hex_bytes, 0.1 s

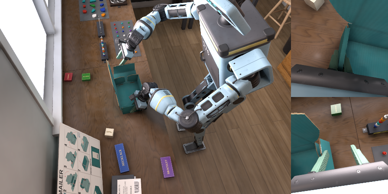R -136 1128 1054, -52 84 -13, -25 0 97, 64. L -50 1226 746, -49 86 -16, -27 2 96, 10. Base. Camera 1252, 2 82 57, 100 -3 0

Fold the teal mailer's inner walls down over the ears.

81E7697DD800800800396800800800800800800EBE800800800
